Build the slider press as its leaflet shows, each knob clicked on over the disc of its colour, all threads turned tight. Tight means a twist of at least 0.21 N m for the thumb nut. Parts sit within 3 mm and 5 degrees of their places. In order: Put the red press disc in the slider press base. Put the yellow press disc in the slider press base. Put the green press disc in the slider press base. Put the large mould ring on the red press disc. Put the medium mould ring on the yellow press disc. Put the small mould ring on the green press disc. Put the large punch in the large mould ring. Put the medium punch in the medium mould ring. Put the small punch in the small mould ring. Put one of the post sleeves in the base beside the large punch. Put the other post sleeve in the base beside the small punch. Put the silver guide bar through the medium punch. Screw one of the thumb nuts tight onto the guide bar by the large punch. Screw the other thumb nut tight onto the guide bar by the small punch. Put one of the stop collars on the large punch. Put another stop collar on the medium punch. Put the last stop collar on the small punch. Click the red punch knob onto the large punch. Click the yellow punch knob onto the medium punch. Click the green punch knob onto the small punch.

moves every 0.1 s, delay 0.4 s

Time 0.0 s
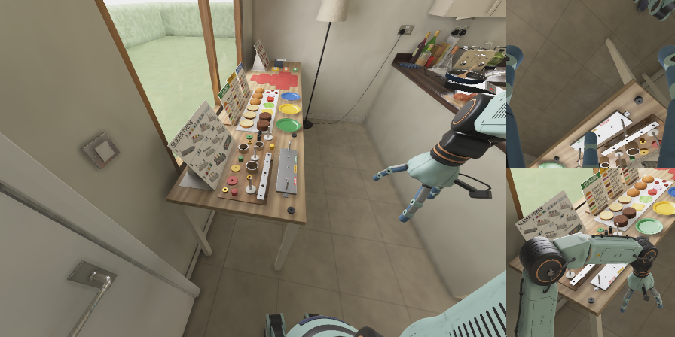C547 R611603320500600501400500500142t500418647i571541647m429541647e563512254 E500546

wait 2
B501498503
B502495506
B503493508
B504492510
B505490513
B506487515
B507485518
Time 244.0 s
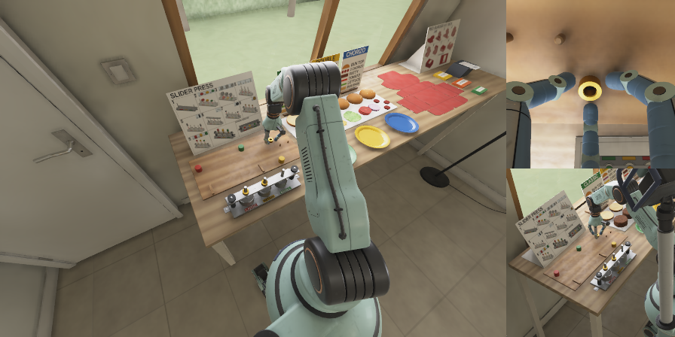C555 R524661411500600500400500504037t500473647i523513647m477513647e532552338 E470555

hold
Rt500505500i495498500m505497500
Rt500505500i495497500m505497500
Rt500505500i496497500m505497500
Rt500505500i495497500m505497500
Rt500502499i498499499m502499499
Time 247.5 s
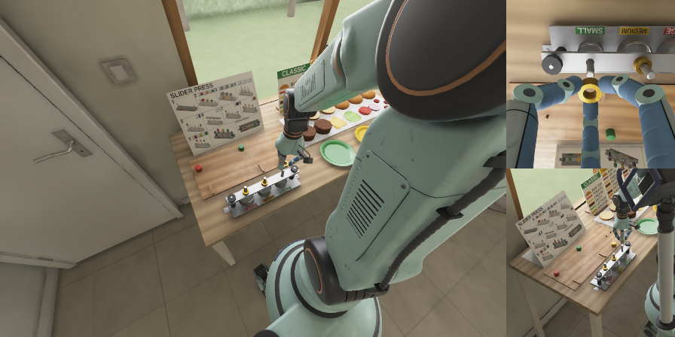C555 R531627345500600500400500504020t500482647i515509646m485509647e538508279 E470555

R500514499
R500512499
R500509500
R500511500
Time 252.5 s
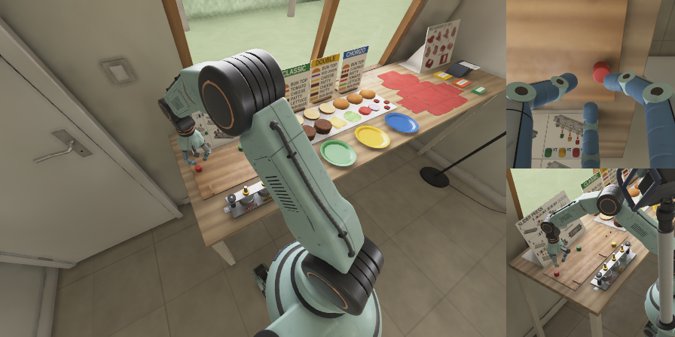C555 R441642362501600500400501505034t500475647i521512647m478513647e497537309 E470555

hold
hold
R500505500t500496500i504502500m497502500
R500512500
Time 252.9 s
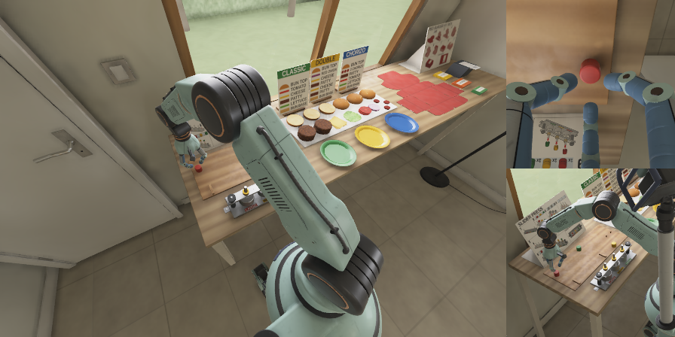C555 R436647363500600500400500505034t500475647i521512647m478513647e492543312 E470555

R500519500
R500523500
R500520500
R500513500
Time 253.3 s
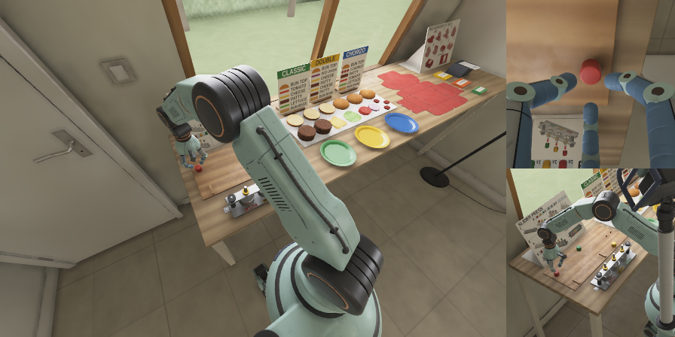C555 R436649363500600500400500505037t500473647i523513647m477514647e492544312 E470555

R500507500
hold
hold
Rt500506500i495497500m505497500
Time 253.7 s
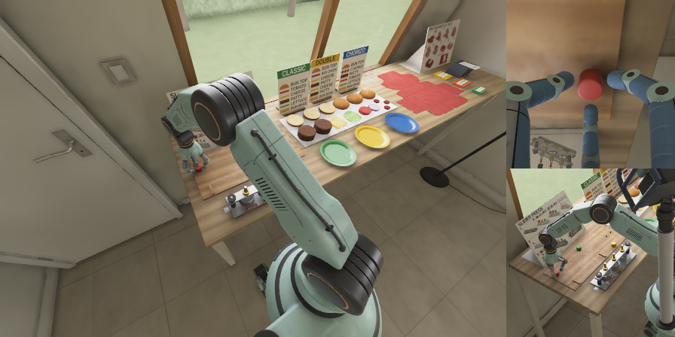C555 R436658363500600500400500505041t500471647i525514647m475515647e490548314 E470555

hold
Rt500506500m505497500
Rt500506500i495497500m506497500
Rt500506500i495497500m505497500
Rt500506500i495497500m506497500
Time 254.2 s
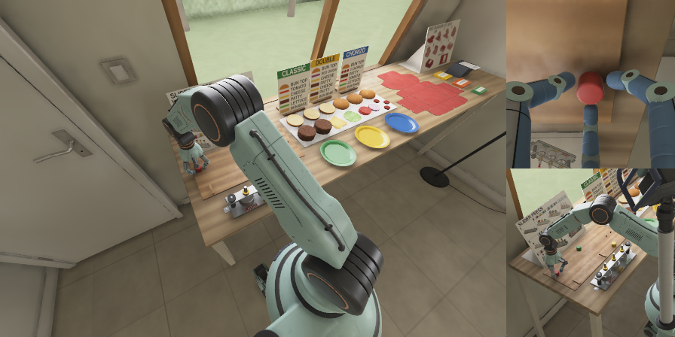C555 R436659363500600500400500505039t500473647i524514647m476514647e490549314 E470555

Rt500508496i490494495m511493494
Rt500523487i472484480m529483479
Rt500535474i459476461m541475459
Rt500537471i457475456m544475454
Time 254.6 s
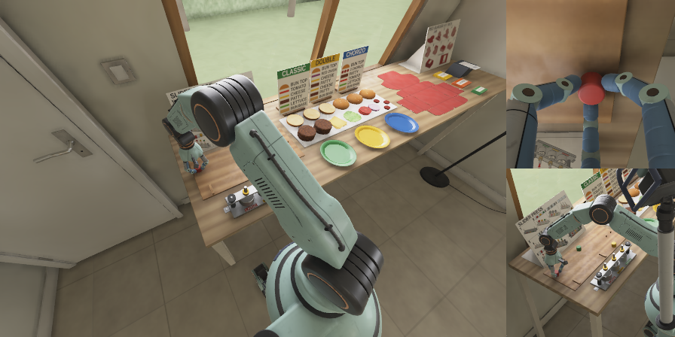C555 R436659363500600500400500505025t500481648i519511648m482511648e490549314 E470555

R500498500t500536472i457476458m543475455
R501492499t500535473
R504485497t500534475m543473455
R517480489
R530477480
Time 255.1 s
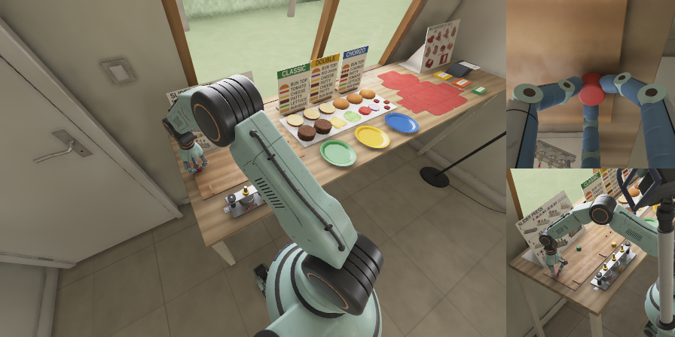C555 R436659363500600500400500505021t500483646i517510646m484510646e490549314 E470555

R538476475
R541477473
R542478472
R542478472
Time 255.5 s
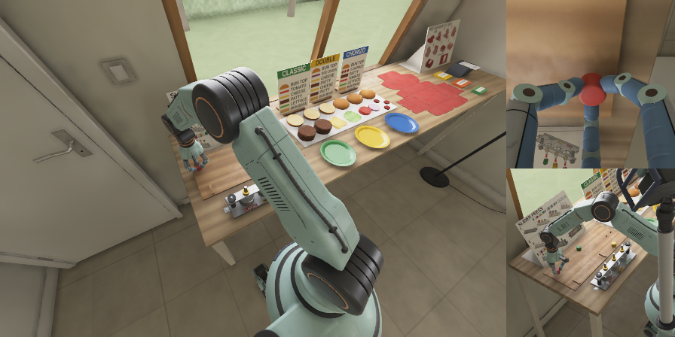C555 R438654362500600500400500505021t500484645i517510646m484511647e493543312 E470555

R542478472
R542478472
R542478472
R542478472
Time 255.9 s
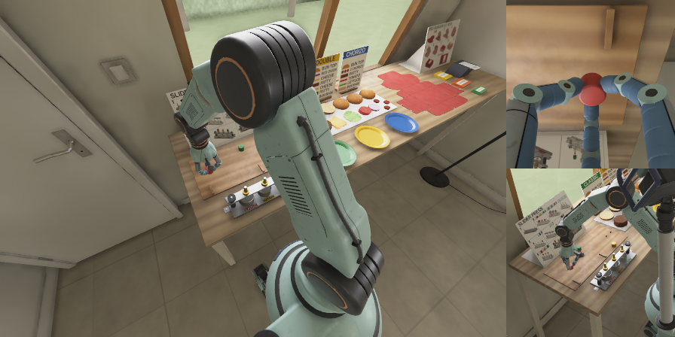C555 R457643350499600501400499505021t500484645i517510646m484510647e506526302 E470555

R540479473
R538480475
R528485481
R517491489
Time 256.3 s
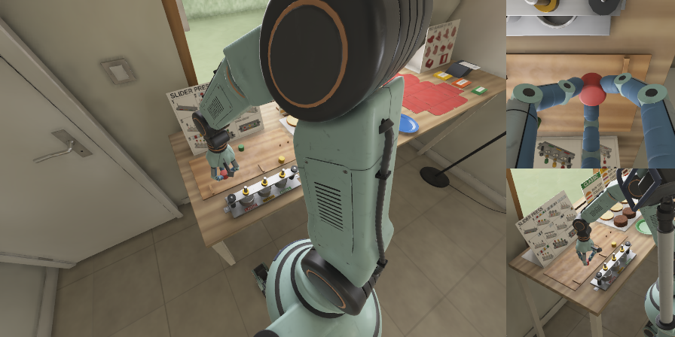C555 R476633337499600501400499505021t500484645i517510646m484510647e521514289 E470555

R508496495
R502499499
hold
hold
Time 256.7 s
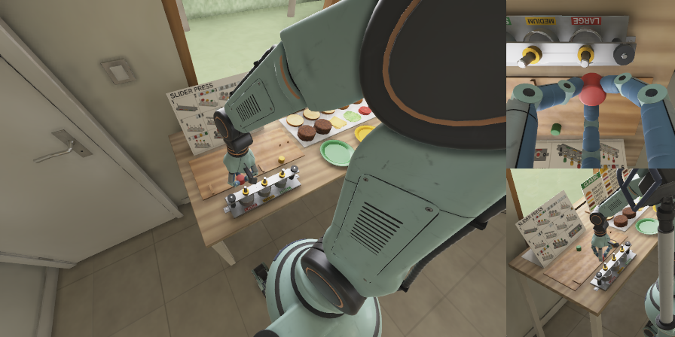C555 R491625327499600501400499505021t500484645i517510646m484510647e534507275 E470555

R500505500
R501511500500499501500
R502515500500499502500
R502515500
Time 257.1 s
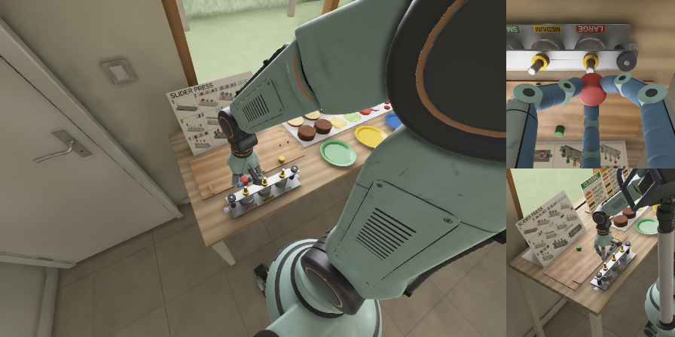C555 R494624325500600500400500505021t500484645i517510646m484510647e536507273 E470555

R501512500500500501500
R500509500
R500508499
R500507499
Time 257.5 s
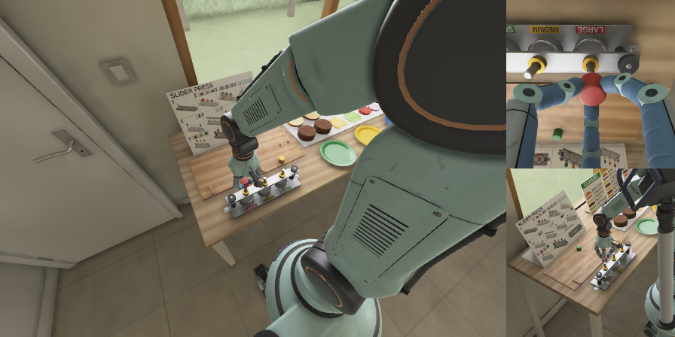C555 R494628325498600500400498504021t500484645i517510646m484510647e535507275 E470555

R500507500t500534476i457476457m543474454
R500508500
R500509500
R500512500
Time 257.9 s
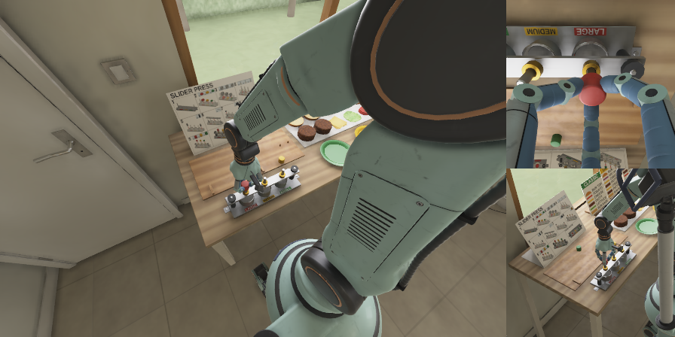C555 R494632325498600500400498504021t500484645i517510646m484510647e533508278 E470555

R500514500t500535474i458475458m543474456
R500516500
hold
hold
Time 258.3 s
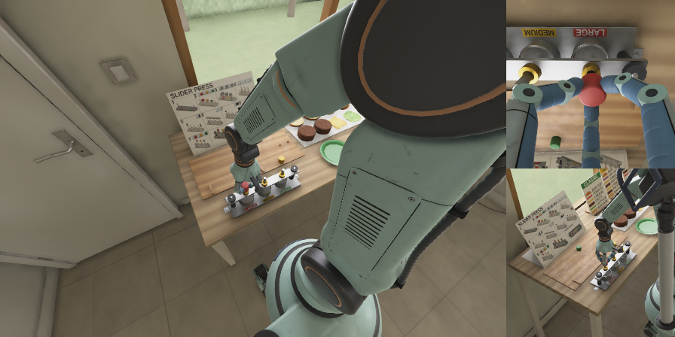C555 R494635325497600501400497504021t500484645i517510645m484510646e531508279 E470555

R499511500i458475460m542474458
R500506500
R500499500
R500493500
R499488500
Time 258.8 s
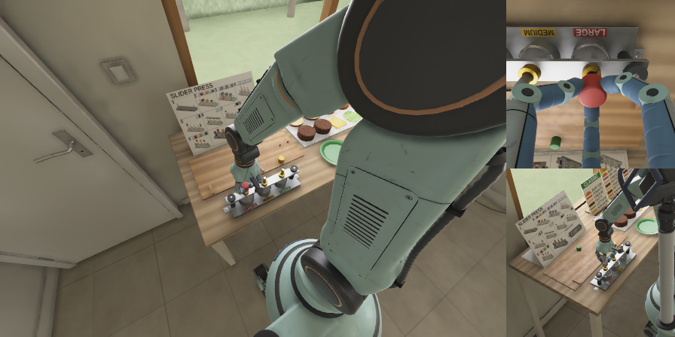C555 R494635326497600501400497504021t500484644i517510645m484511645e531508280 E470555

R500488500
R500493500
R500497500
hold
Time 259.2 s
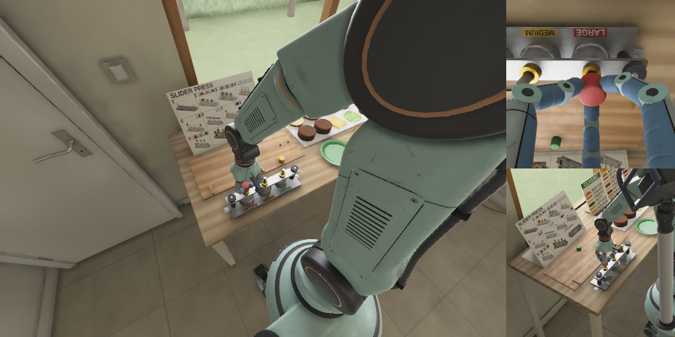C555 R494634325497600500400497504021t500483645i517510645m484510646e532508278 E470555

hold
R500505500
R500510500
R500510500
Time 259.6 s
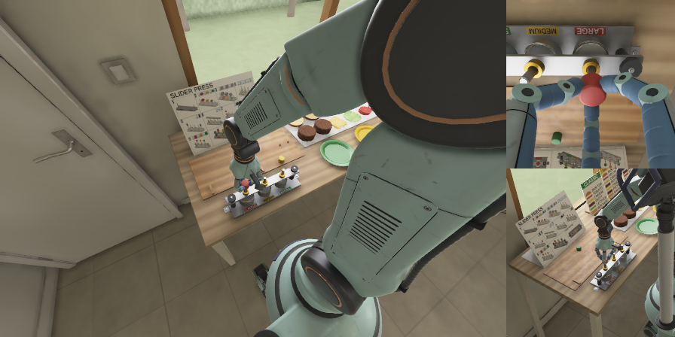C555 R494630325497600500400497504021t500483645i517510645m484510646e534507276 E470555

R500508500
R500505500
hold
hold
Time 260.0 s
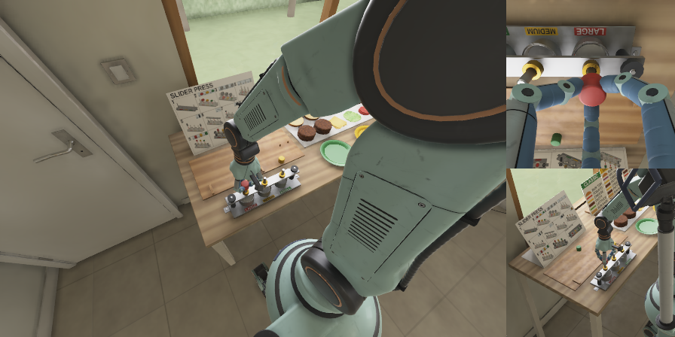C555 R494632325497600500400497504021t500483645i517510645m484510646e533508278 E470555

Rt500520490i474486484m526484483
Rt500500499i499500500m501500500
Rt500498500i501501500m499501500
Rt500496500i503502500m497502500
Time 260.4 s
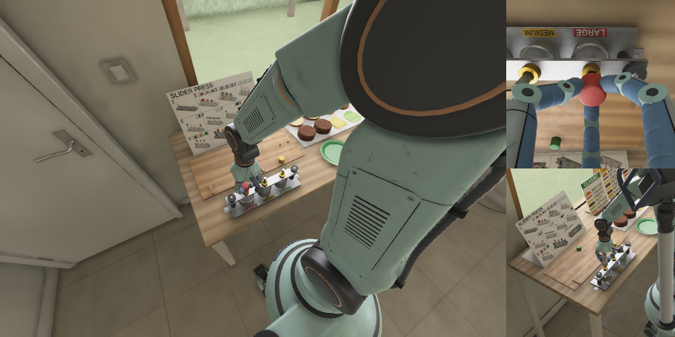C555 R494635325497600500400497504021t500483645i517510645m484511646e532508279 E470555

Rt500493501i505503500m493503500
Rt500491501i506504500m492504500
Rt500494501m494502500
Ri502501500m498501500
hold
Rt500499500
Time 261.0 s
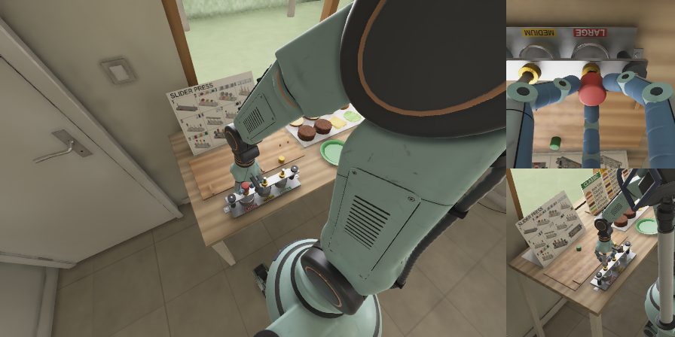C555 R494635325497600500400497504030t500478645i521512646m480513646e532508279 E470555

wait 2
R500496500
R500489500
R503482503
R508477510
R516483520
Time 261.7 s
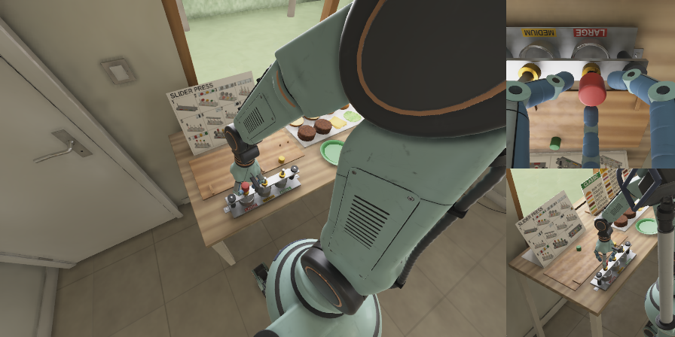C555 R494635325498600500400498504042t500471646i525514646m475515646e532508279 E470555

R525496532500500499500
R531507539
R532510541
R533510541
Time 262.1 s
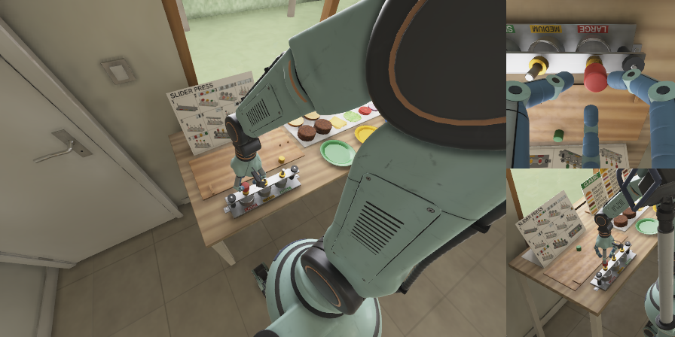C555 R495629326497600500400497504042t500471646i525514646m475515646e535507275 E470555

R533510541
R533510541500500498500
R533510541
R532511540
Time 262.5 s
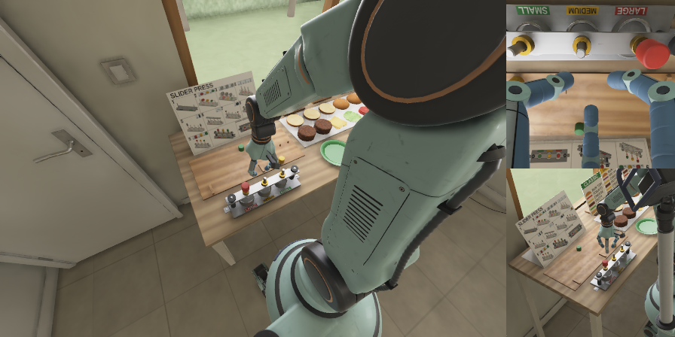C555 R508628343498600500400498504042t500471646i525514646m475515646e534509282 E470555

R531513539
R526519533
R520527524
R512528515501500499500
